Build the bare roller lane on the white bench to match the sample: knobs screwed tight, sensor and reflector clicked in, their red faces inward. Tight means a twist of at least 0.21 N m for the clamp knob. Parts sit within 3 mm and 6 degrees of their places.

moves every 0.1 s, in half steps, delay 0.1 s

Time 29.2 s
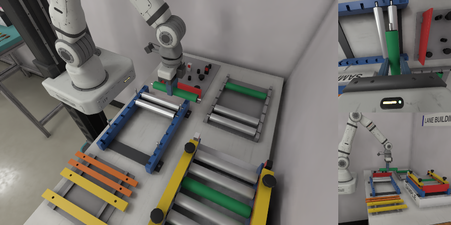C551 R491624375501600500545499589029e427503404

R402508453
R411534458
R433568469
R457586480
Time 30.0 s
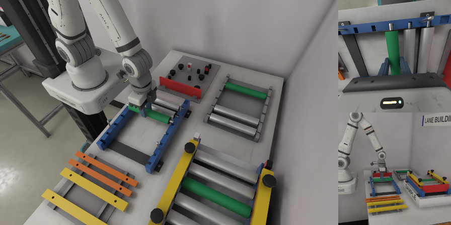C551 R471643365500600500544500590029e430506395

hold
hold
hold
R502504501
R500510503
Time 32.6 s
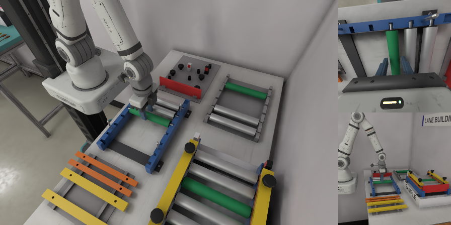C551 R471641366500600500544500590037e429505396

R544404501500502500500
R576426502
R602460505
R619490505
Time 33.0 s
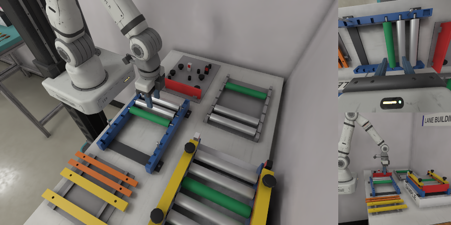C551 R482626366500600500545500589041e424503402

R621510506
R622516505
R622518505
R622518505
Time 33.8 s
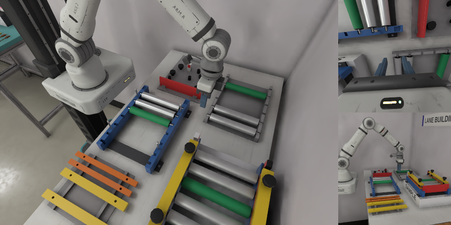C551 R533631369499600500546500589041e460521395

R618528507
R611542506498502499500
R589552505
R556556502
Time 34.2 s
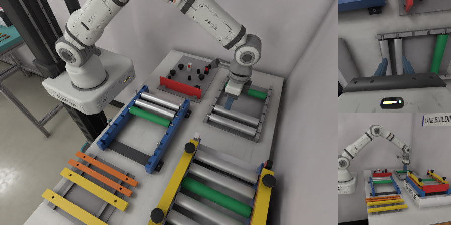C551 R555639370499600500547501588041e476536393

R526544499
hold
hold
hold
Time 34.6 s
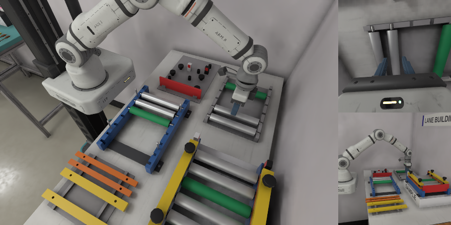C551 R558644370499600500547500588041e480541393

hold
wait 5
R497508500
R497520500
R499534502
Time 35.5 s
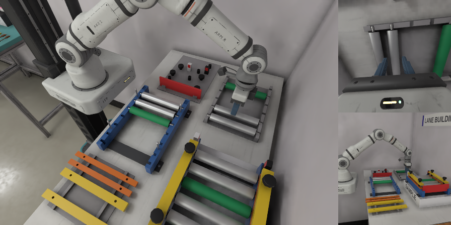C551 R558645370500600500547500588041e480541393

R500538500
R500532500
R500520500
hold
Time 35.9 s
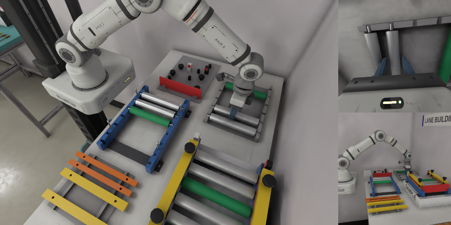C551 R558652370500600500547500588041e482544392

hold
hold
R500500500500500500460
hold
hold
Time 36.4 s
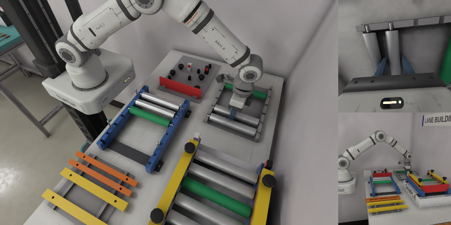C551 R558652370500600500547500588041e482544392

hold
hold
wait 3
R500474500
R497444500
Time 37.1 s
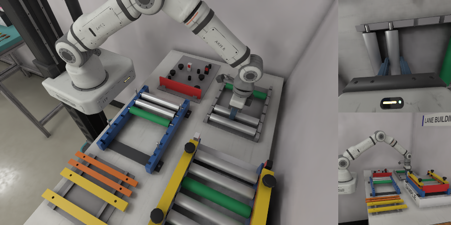C551 R558653370500600500547500588029e482544392

R491412498
R480398497
R459400491
R436416489
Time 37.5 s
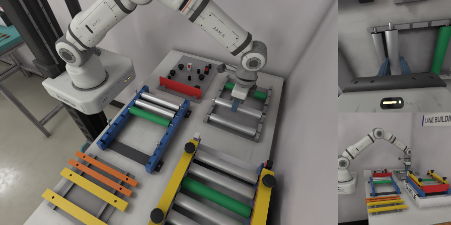C551 R556638370500600500547500588029e477537393

R411444485500498500500
R396468484
R388486483
R386492481
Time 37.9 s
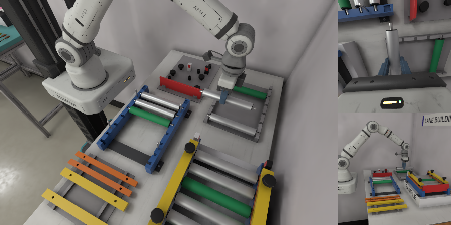C551 R537626367500600500546500589029e459520394

R388494483
R388496483
R388496483
R388496483
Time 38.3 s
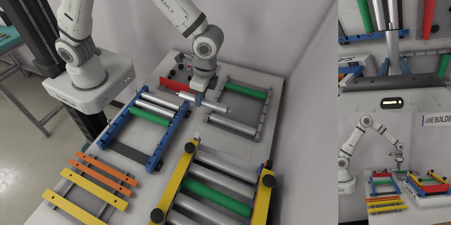C551 R515625363500600500546500589029e444511395

R388496483500498500500
R388496483
R388498483
R390500482
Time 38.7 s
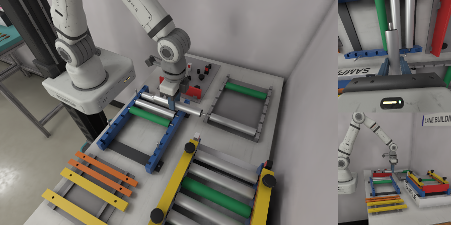C551 R495625360501600500545500589029e434506397

R392512483
R398530483
R417558487
R443576489
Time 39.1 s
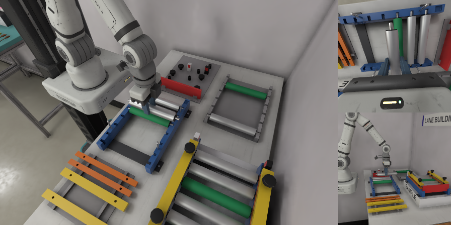C551 R471629356501600500545500589029e423503397

R471576495
R488558499
R497530500500498500500
R500510500
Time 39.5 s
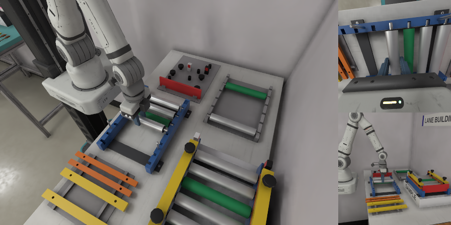C551 R466643355500600500545500589029e429506390

hold
hold
R500504500
R500510500
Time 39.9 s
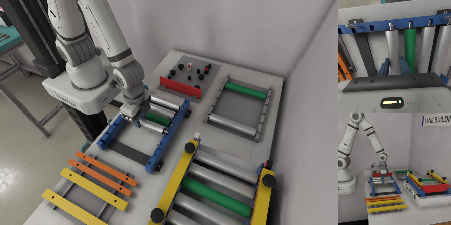C551 R466643355500600500544500590029e429507390

R500514500
R500514500
R500514500
R500514500
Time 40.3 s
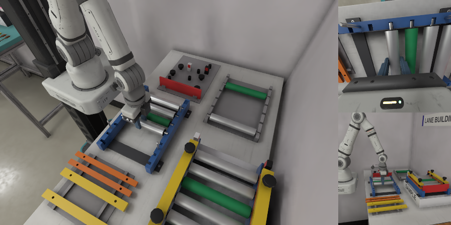C551 R466646355500600500544500590029e431508388

hold
hold
hold
R499500502500500500510
R500500500500500500508
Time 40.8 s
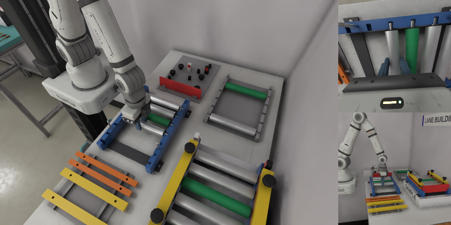C551 R466648355500600500544500590029e432508387

hold
R500500500
R500496500
R500472500
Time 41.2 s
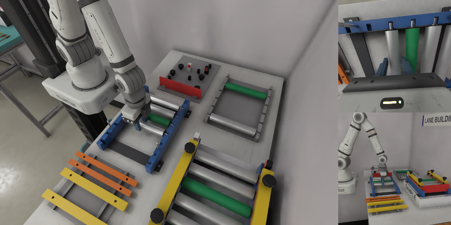C551 R466648355500600500544500590037e432508387

R503444500500500500504
R513414502
R530402503
R564418501500502500500
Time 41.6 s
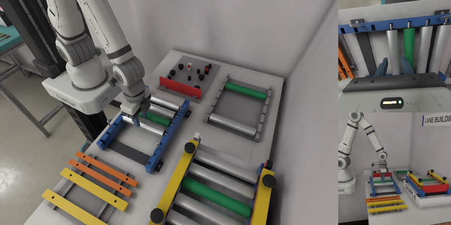C551 R467638355500600500544500590041e426505393

R592446502
R613480503
R620500503
R620512503
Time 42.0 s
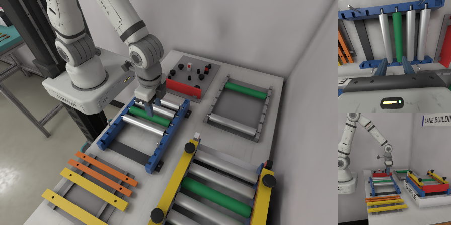C551 R486626356500600500545500589041e431506395

R620514503
R622514505
R621514506
R620514503500502500500
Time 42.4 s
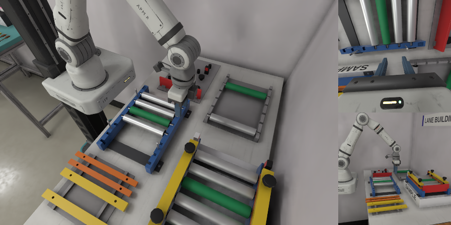C551 R507628357500600500545500589041e444511392

R620514503
R620516503
R618522504500500497500
R609536505
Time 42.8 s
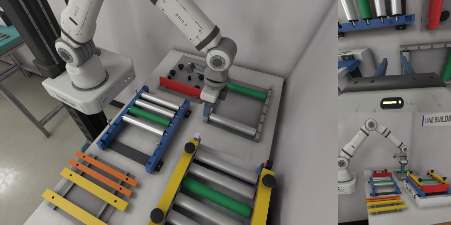C551 R534631358499600500546500589041e464525389

R598550504
R566558502
R534554501
R510534500
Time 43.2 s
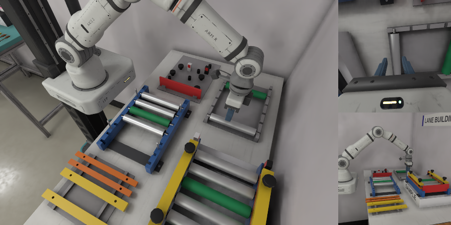C551 R551641359499600500546500589041e476538387

hold
hold
R498500499500502500500
hold
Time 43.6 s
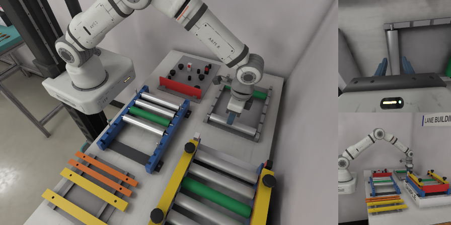C551 R552644359500600500546500589041e476539387

hold
hold
R500508500
R500520500
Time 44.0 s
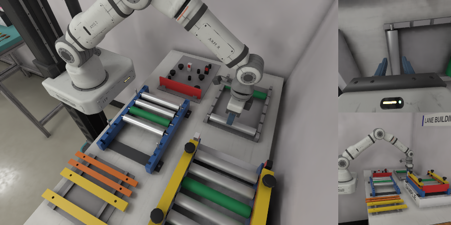C551 R552645358500600500547500588041e477539387

R499534502
R499538502
R500530500
R500520500
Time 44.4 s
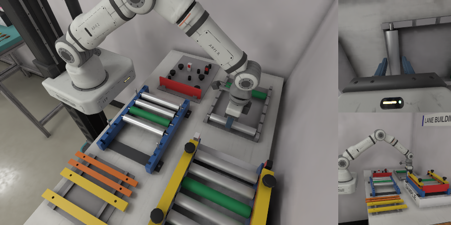C551 R552651359500600500547500588041e479542386

hold
hold
hold
R498500499500500500460
hold
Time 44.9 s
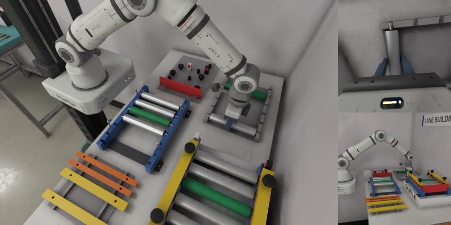C551 R552652359500600500547500588041e479543386

hold
hold
R500498500
hold
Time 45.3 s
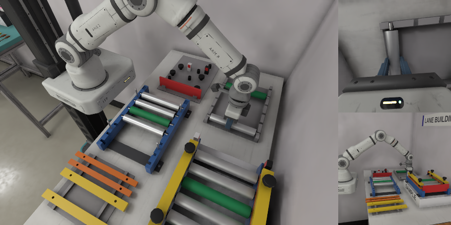C551 R552653358500600500547500588029e479543386

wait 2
R500474500
R497444500
R491410498
R478396499
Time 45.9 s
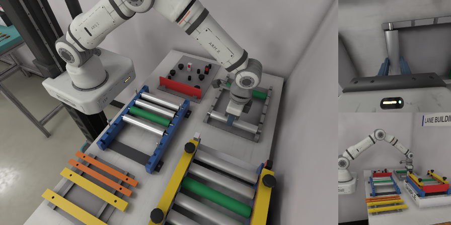C551 R551643358500600500547500588029e476538387

R455398493
R427414490500498500500
R404440485
R389466484
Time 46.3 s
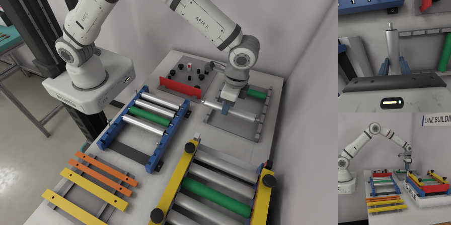C551 R541627357500600500546500589029e467528389

R382484483
R380490482
R380492482
R382492483
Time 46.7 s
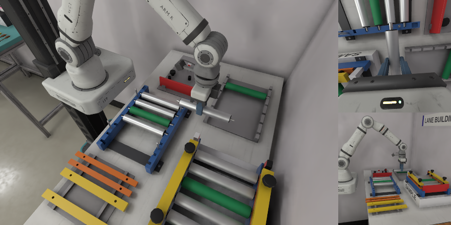C551 R515624353500600500546500589029e447514390

R382492483
R380492482500498500500
R380492482
R382492483
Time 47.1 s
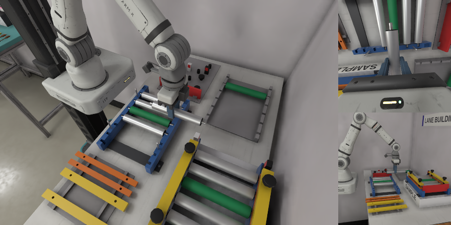C551 R491623349501600500545499589029e432507393

R382494483
R382500483
R392516483
R408538485
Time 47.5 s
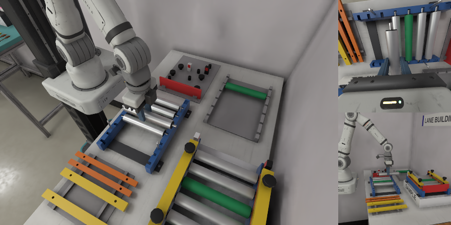C551 R468623346501600500545499589029e420503396

R444568490500498503500
R475588496
R497584498
R500564500
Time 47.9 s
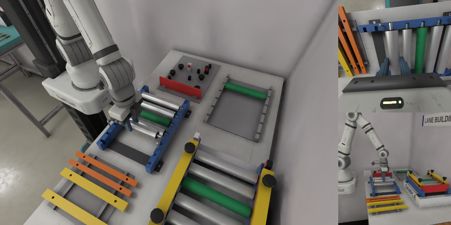C551 R461639345500600501544500590029e425506388

R499534502
R499512502
hold
hold
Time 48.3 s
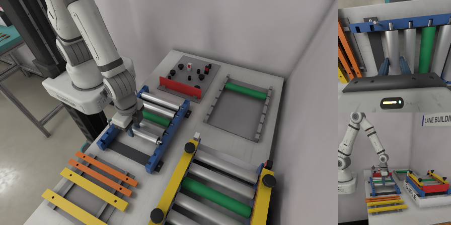C551 R461643345500600500544500590029e427508385

R500504500
R502510501
R502514501
R500514500
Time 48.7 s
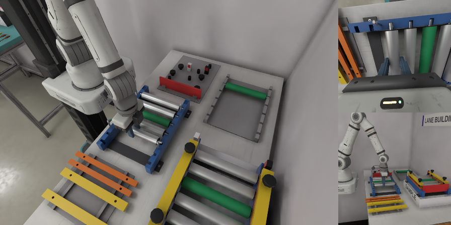C551 R461645345500600500544500590029e429508384

R500514500
R500514500
R500508500
hold
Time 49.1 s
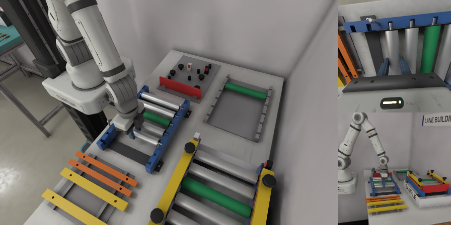C551 R461648345500600500544500590029e430509382

hold
hold
R500500500498500499510
R500500500498500499508
hold
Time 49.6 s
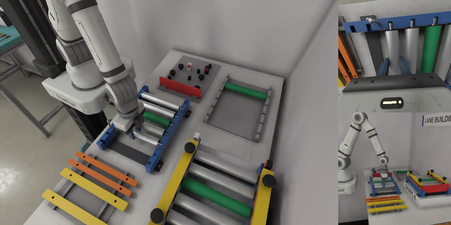C551 R461648345500600500544500590030e430509382

hold
R500496500
R500472500
R502444501500500500504
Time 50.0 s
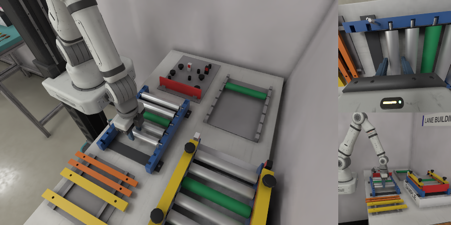C551 R461647345500600500544500590037e429509383

R511414506
R525404514
R552416527
R578442539502502501500
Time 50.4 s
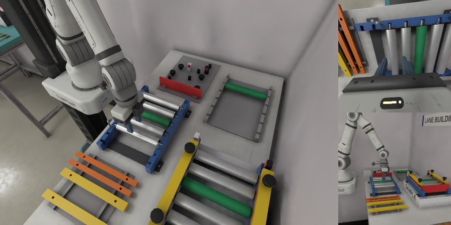C551 R464631346500600499544500590041e421503395

R595472550
R601494552
R603506553
R604510554
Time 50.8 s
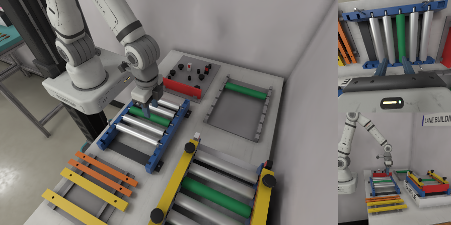C551 R483625356499600500545501589041e429505397

R606510555
R606510555
R604512554
R604512554
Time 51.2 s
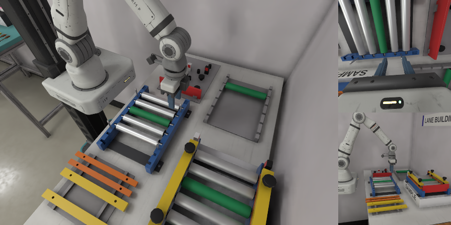C551 R501627366499600500545500589041e438508398

R604510554
R606510553
R604510554
R604510554501502498500
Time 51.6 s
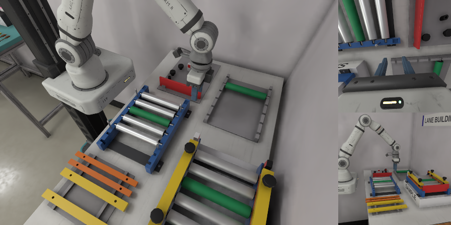C551 R522628377499600500545500589041e451514399

R604510554
R603510553
R603510553
R604508554
